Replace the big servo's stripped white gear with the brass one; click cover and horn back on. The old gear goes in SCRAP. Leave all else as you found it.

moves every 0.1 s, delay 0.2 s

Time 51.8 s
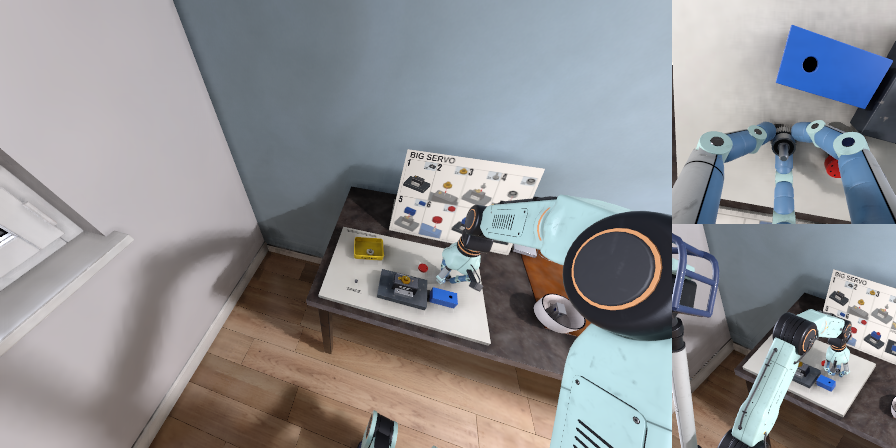C547 R587657338500600500413500550018t500483647i514508646m484509647e568541273

Rt500507497i492495496m509495495
hold
Rm509495496
hold
R498493500500499500500
R495481498500498500500
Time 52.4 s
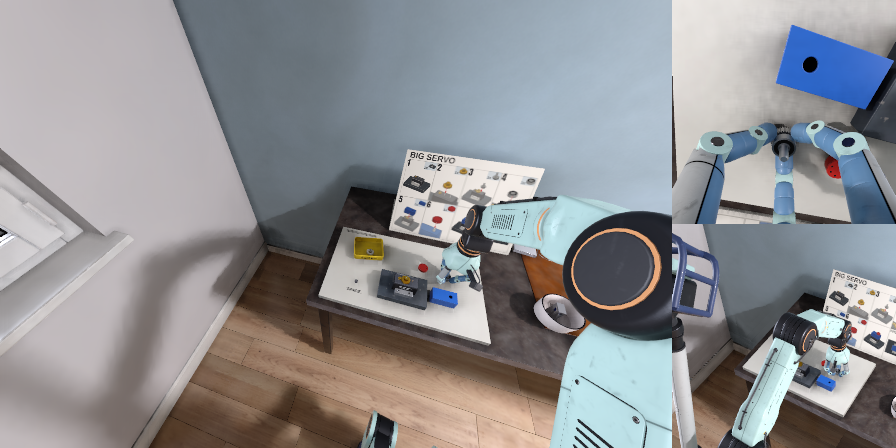C547 R587657338500600500413500550018t500484647i514508646m484509646e568541273

R485472495500496500500
R472468491500494500500
R462467488500492500500
R457468486500490500500
R455472485499490500500t500508496i491494495m511494495
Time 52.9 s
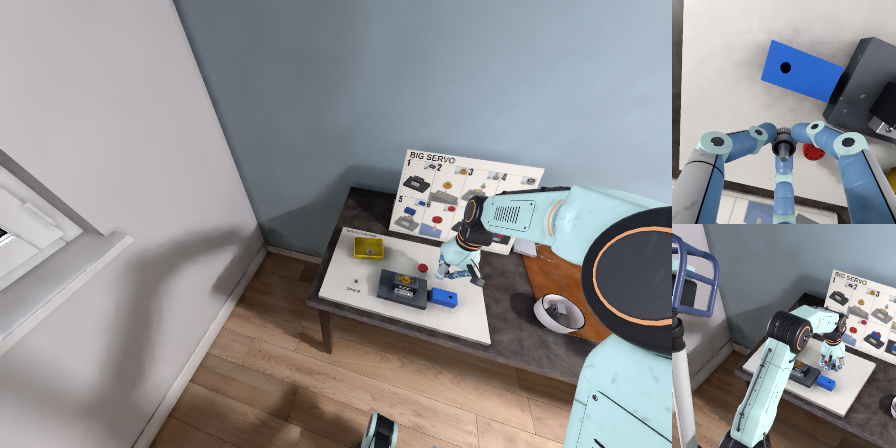C547 R578645336500600500410500543018t500484647i514508646m484509646e562531264

R455475485499491501500t500509496i490493494m512493494
R462486488499493501500t500510496i489493494m513493494
R476505492499496501500
R489513497500498501500t500508496i491494495m511494495
R496508499500499500500t500507497i493495496m509495496
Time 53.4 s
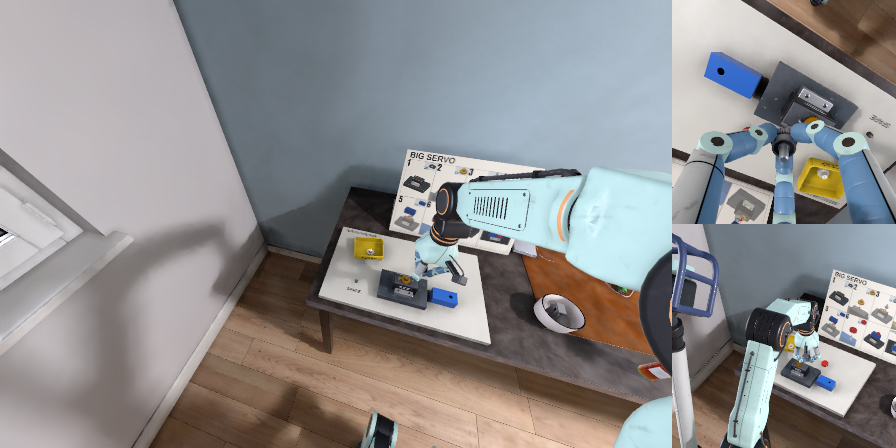C547 R557634329501600500404500529017t500484647i514508646m485509646e554524257

hold
hold
Ri492495496m508494496
hold
hold
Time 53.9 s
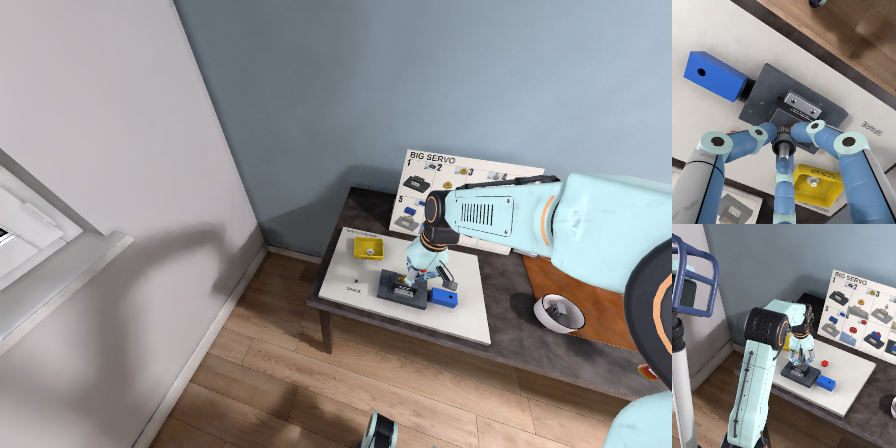C547 R555637328501600500404500527018t500484647i515508646m485510646e554524257

R501501500
R501503501
R500504500
R500505500
R500505500
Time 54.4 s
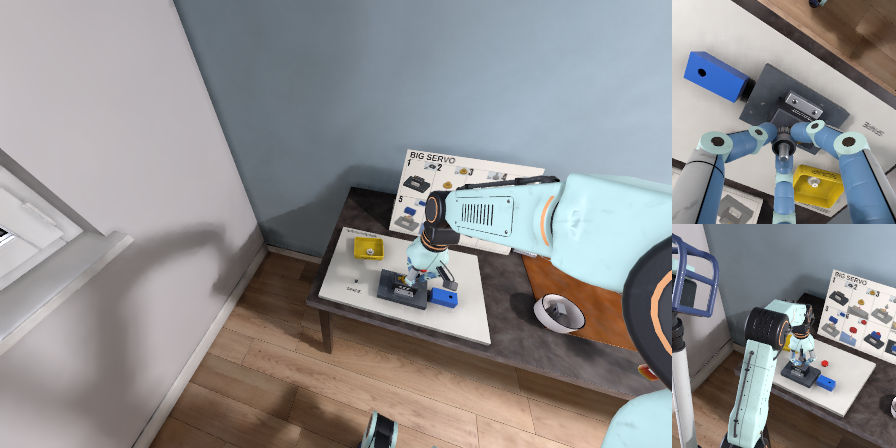C547 R555638328500600500404500528018t500484647i514508646m484509646e554524257

R500505500
R500505500
R500505500
R500505500
R500504500
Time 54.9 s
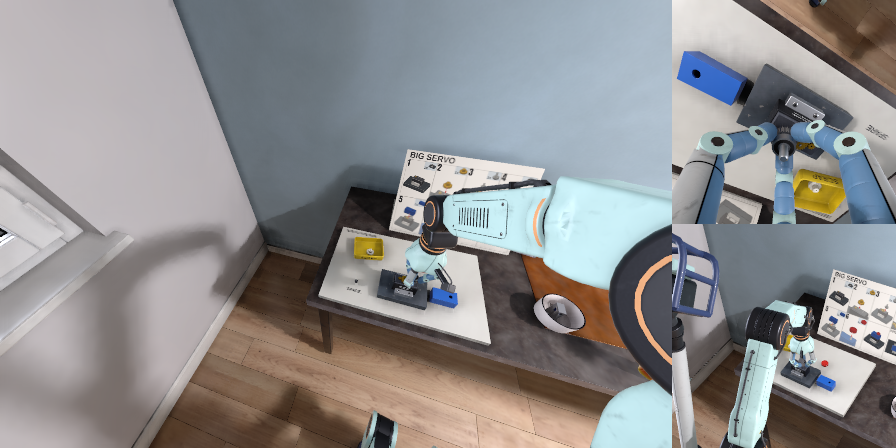C547 R555640328500600500404500527018t500484647i515508646m485509646e554525259

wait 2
Rt500505498i494497497m507496497
Rt500502499i498499499m502499499
Rt500499500i501501500m499501500
Rt500496500i503501500m497502500
Rt500494500i505502500m495502500
Rt500483500i515509500m486508500
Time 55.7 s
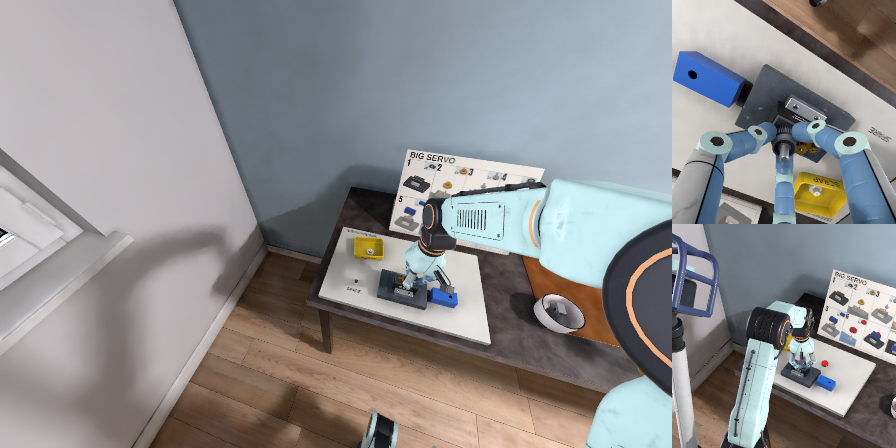C547 R555642328500600500404500527021t500482647i516509646m483510647e554526259

Rt500486500i512507500m489506500
hold
Ri503502500
hold
hold
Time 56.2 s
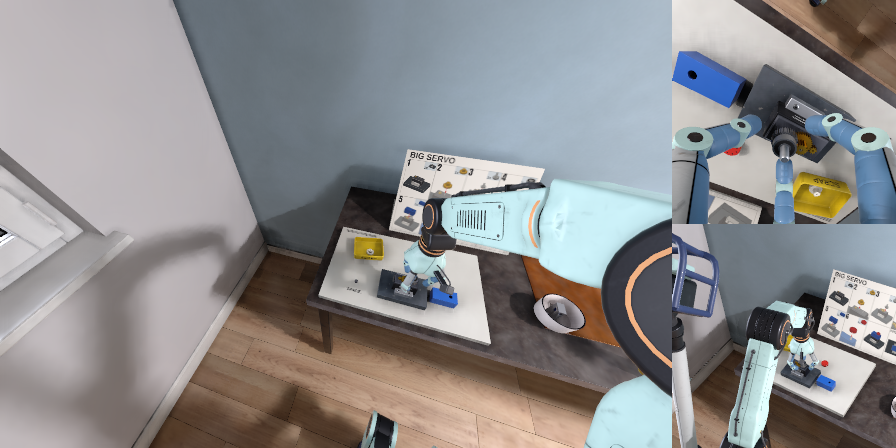C547 R555642328500600500404500527051t500466647i529517646m471517647e554526259

hold
R500496500
R500484500
R503474499
R514473496
R527481493
R539500491
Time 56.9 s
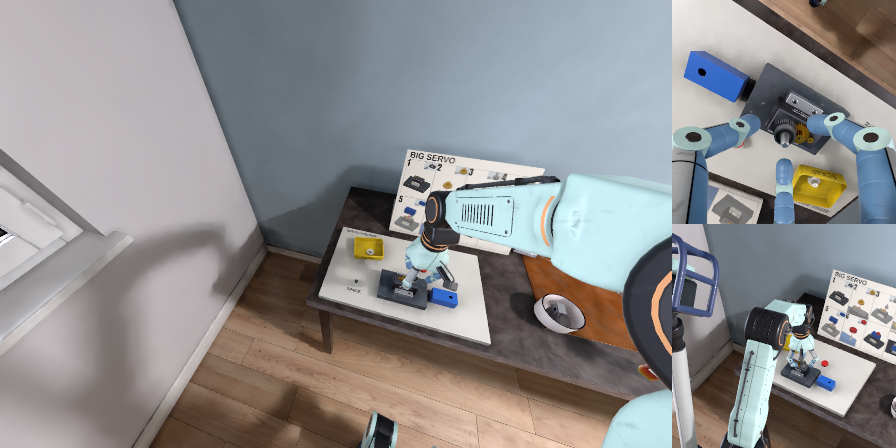C547 R556634328501600500404500527051t500466647i529517646m471517647e555522255

R545518490
R546528490
R540530490
R526530493
R512526497
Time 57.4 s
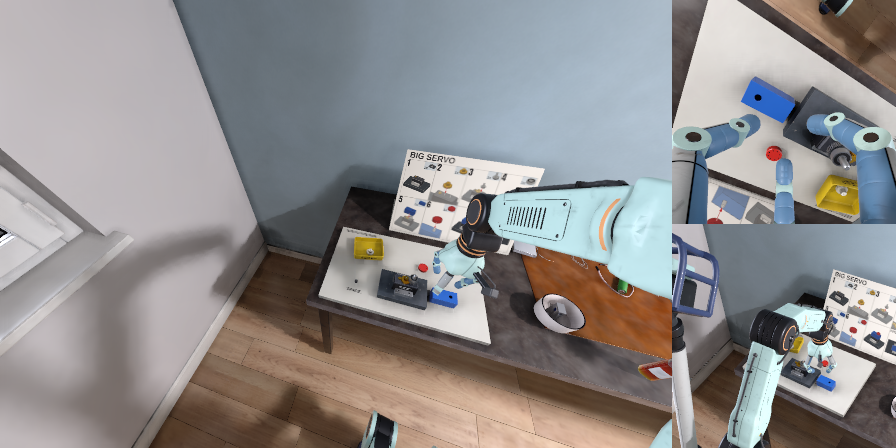C547 R578640323500600500404500527051t500466647i529517646m471517647e562525256

R504515499
hold
R500500500
hold
R499502500
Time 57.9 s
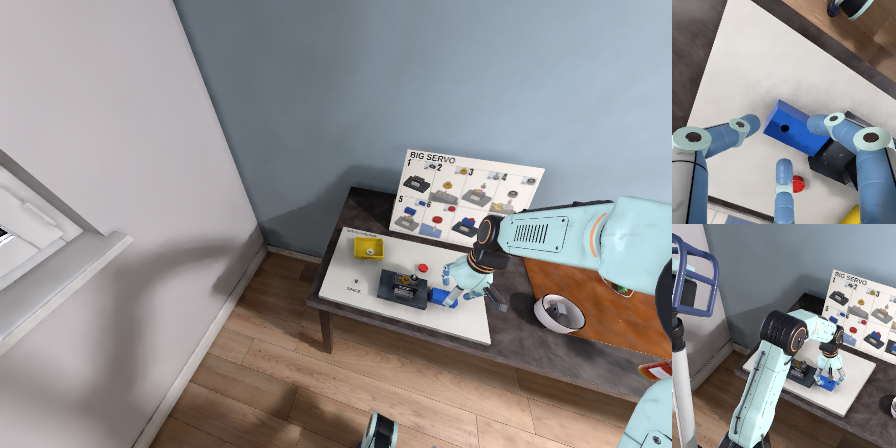C547 R583648321500600500404500527051t500466647i529517646m471517647e565528259

R499507499
R499513498
R499514499
R499511500
R500508500
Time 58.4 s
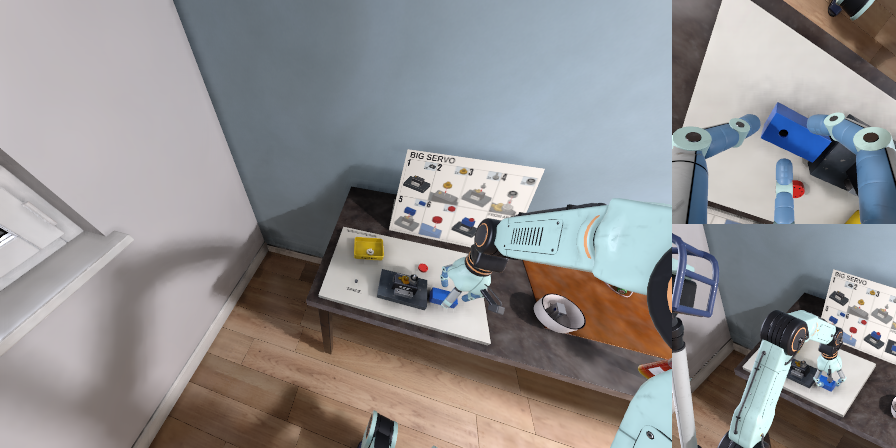C547 R583652321500600500404500527051t500466647i529517646m471517647e565529261

R500506499
hold
hold
Rt500502500i499500500m501499500
Rt500513500i490494500m510494500
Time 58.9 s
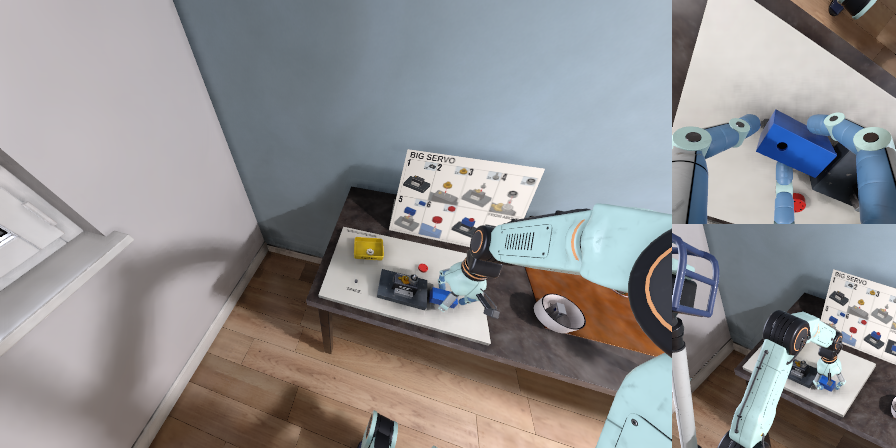C547 R582655321500600500404500527051t500466647i529517646m471517647e565530262

hold
Rt500505500i493496500m507496500
Rt500503498i496498498m505497498
Rt500508495i489494494m511493494
Rt500513494i484491492m517491491
Rm516491492
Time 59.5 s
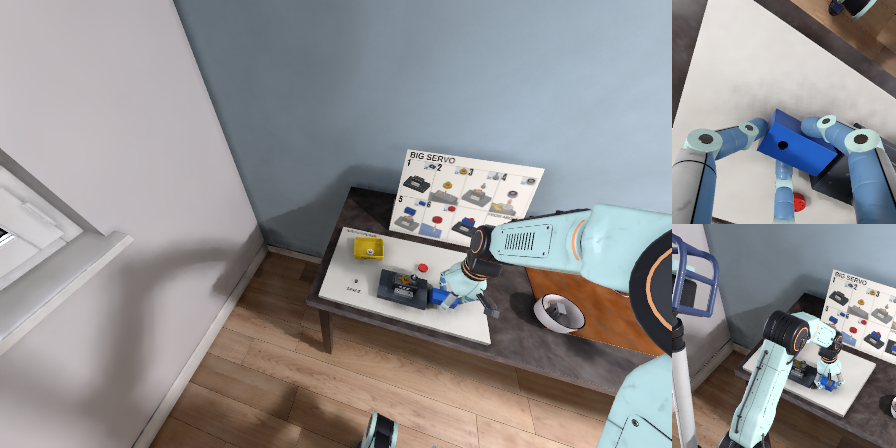C547 R582655321500600500404500527037t500474647i524514647m476514647e565530262

hold
Rm515492493
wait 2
R500492500t500519491i475487486m524487486
R500480500t500525487i469483480m531483480
R500467500i468483480
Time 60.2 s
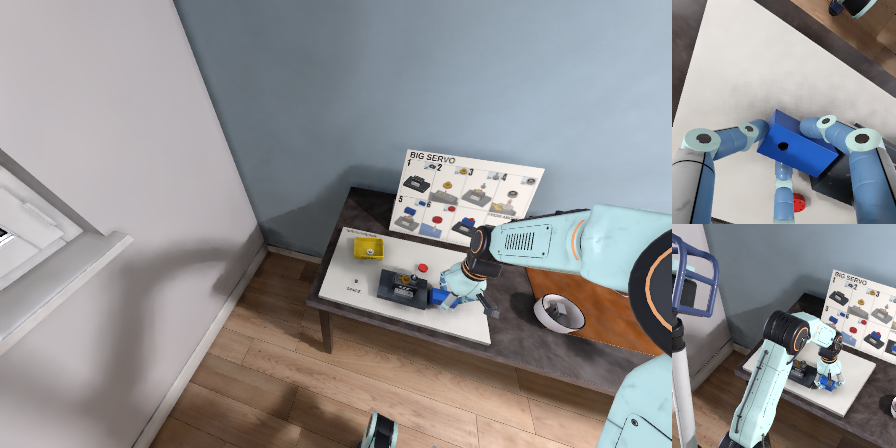C547 R582655320500600500404500527035t500475646i523513646m477513646e565530262

R500456500m531483480
R492454503
R479459506
R466469509
R458479512
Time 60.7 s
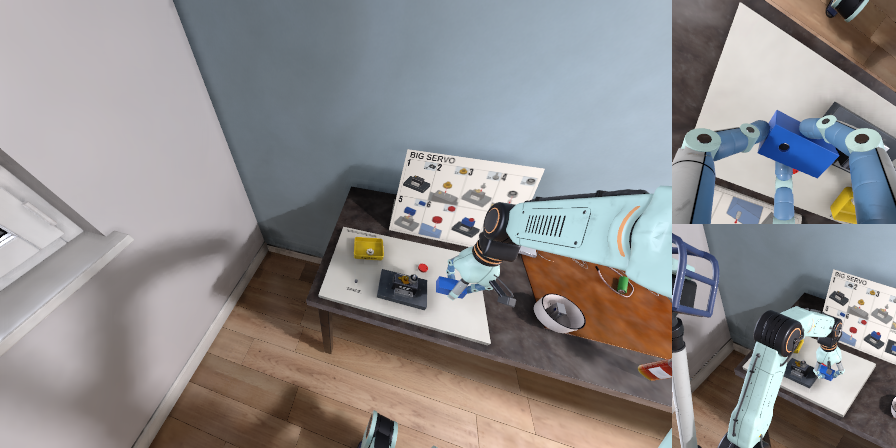C547 R580635321501600500404500528033t500477645i522513645m478513646e561522252

R453488513
R453495513
R465506510
R483518505
R495519501
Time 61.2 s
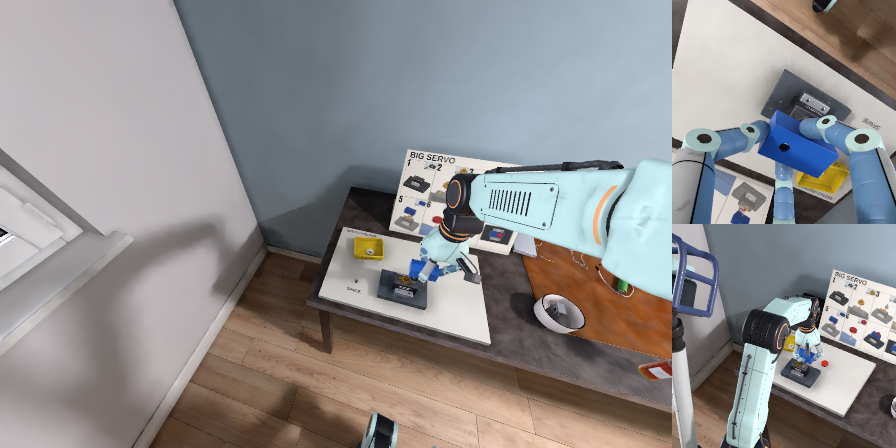C547 R557627328501600500404501527033t500477645i522513645m478513646e554521253

R500509500
hold
hold
R500500500500500501500
R501501500500500502500
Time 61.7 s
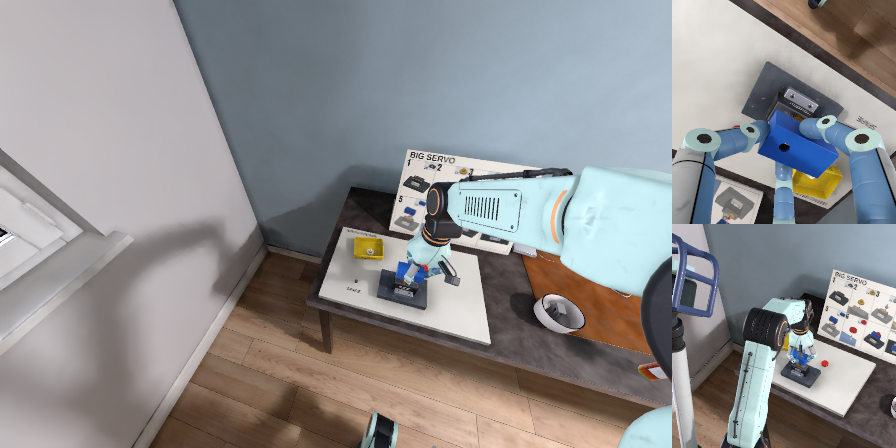C547 R554632328501600500404501528033t500477645i522513645m478513646e554523255

R501503500501499502500
R501504500
R500505500
R500506500t500523489i468484480m532483480
R500506500
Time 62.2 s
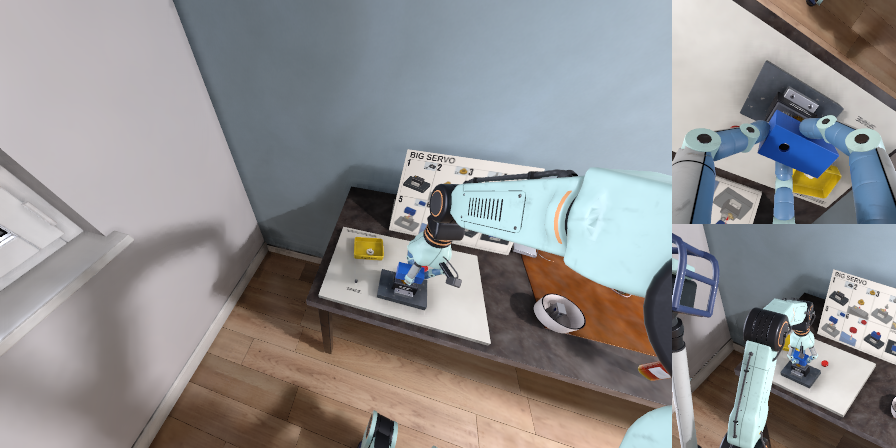C547 R555634328498600501404498527033t500477645i522513645m478513646e554523256

R500505500
R500505500
R500505500
R500506500
R500506500
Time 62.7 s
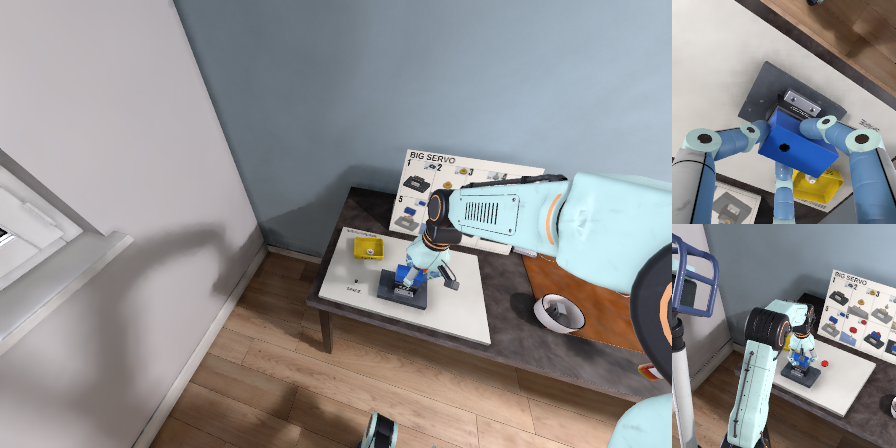C547 R555637328498600501404498527033t500477645i522513645m478513646e554524257

R500506500
R500505500
R500505500
R500505499
R500506500
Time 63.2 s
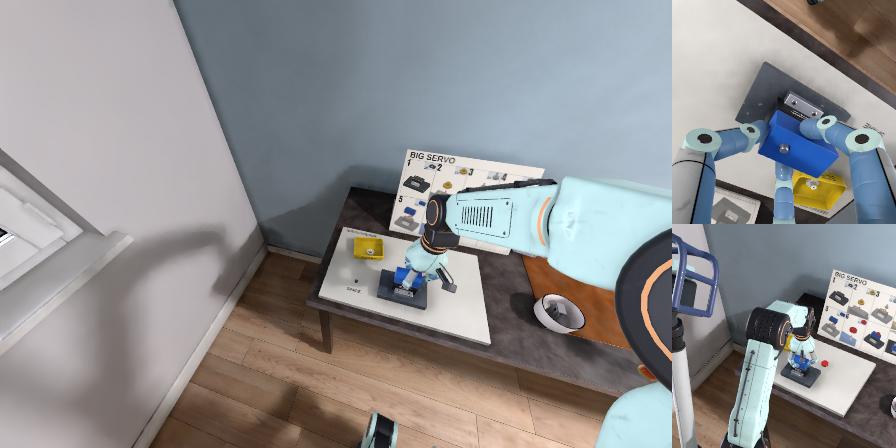C547 R555640328498600501404498527033t500477645i522513645m478513646e554525258

R500506500t500522489i468484479m533484479
R500508500
R500510500
R500511500
R500511500t500523488i470482481m531482480
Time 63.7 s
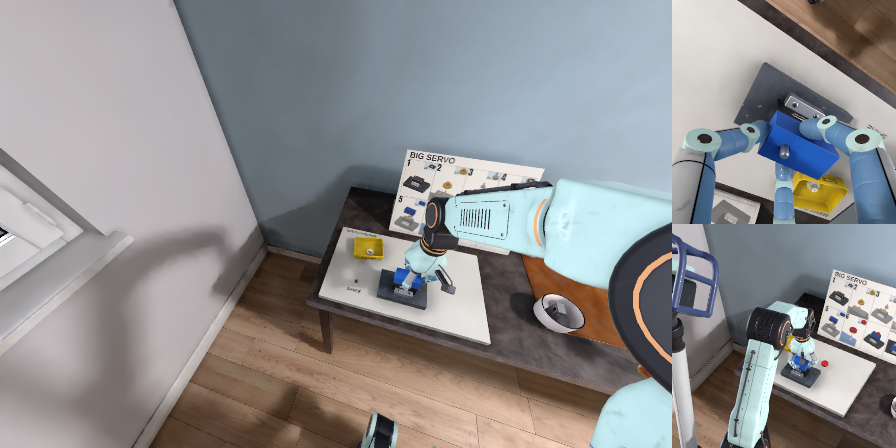C547 R555641329498600501404498527033t500477645i522513645m478513645e554526259

hold
hold
R500504500t500516493i477487489m523487488
R500498500t500505499i493496498m507496498
R500498500t500499500i501500500m499500500
R500497500t500497500i502501500m498501500
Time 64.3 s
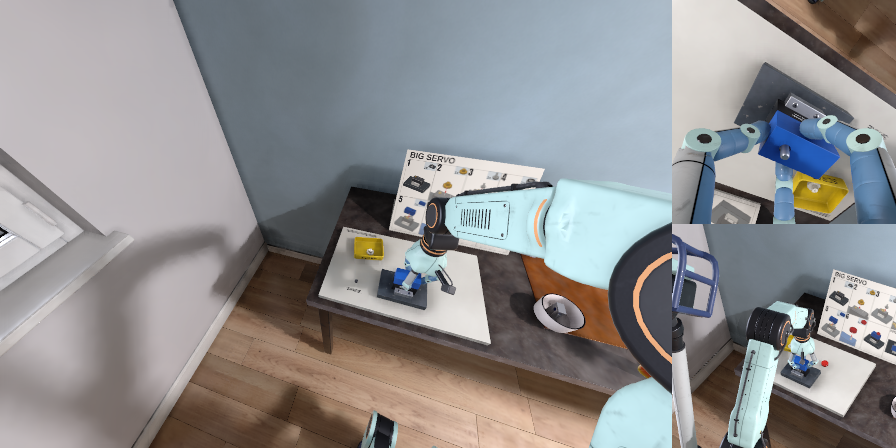C547 R555641328498600501404498527034t500477645i523513645m477513646e554525259

R500488500t500495499i504502499m496502499
R501477501500501500500t500492500i505503500m496503500
R505471506500503500500t500493501i505504501m496503501
R511474513499505500500i502502501
R519490523499508500500t500498501
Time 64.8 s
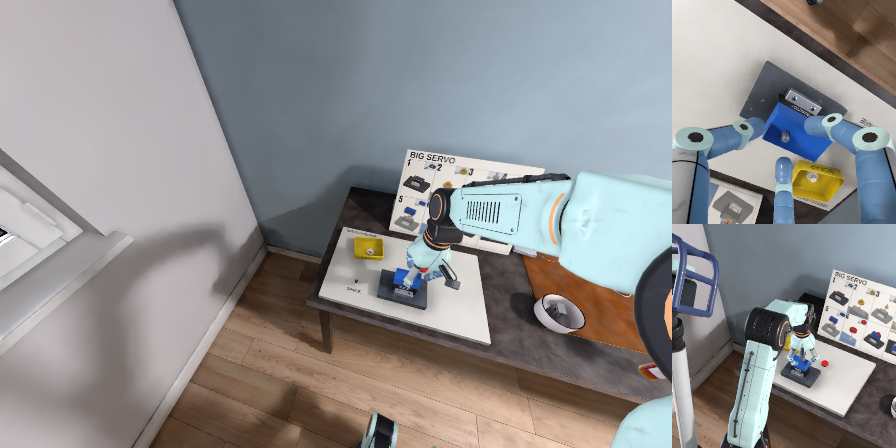C547 R556632329498600501404498529048t500468645i529516646m472516646e554523256

R525510531500509499500
R527522534500509499500
R526526531500509499500
R519532523500509499500
R512537515500508499500
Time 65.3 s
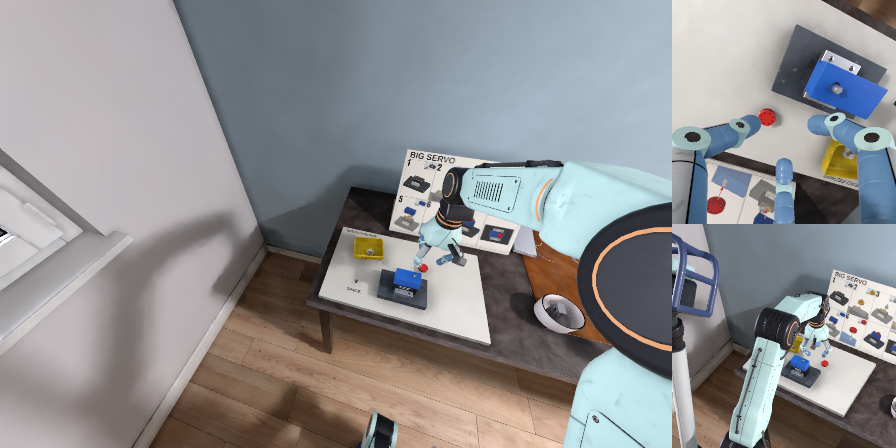C547 R568637344499600500410499544051t500466646i529517646m471517647e559534268

R506534507501505499500
R502526502
R500514500501501500500
R500505500
hold
